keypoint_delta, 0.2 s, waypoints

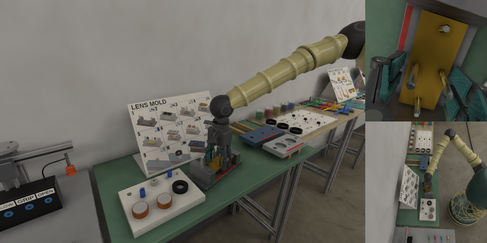R 136 433 615, 0 100 0, -69 0 73, 68. Camera 475, -1 38 92, 100 2 0

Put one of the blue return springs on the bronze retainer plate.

R500483500498500500498500500
